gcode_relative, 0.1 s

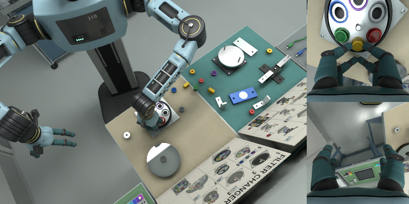R 528 -215 234, 0 0 -100, 0 100 0, 112, tips 19 -66 131, 19 66 131, -19 66 131, -19 -66 131. L 490 124 42, 0 0 -100, 65 76 0, 20, tips 19 18 130, 19 -19 131, -19 -7 127, -19 7 127. Base. Camera 827 139 995, -41 3 -91, 28 96 -10

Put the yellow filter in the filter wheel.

T2 G91 G1 X0.2 Y0.1 Z-0.5 A0.0 B0.0 C0.0 S21.9
T2 M100 (thumb) 0.0 2.7 0.1
T2 M100 (index) 0.0 -4.2 0.6
T2 M100 (middle) 0.0 -2.2 0.1
T2 M100 (ring) 0.0 2.2 0.1
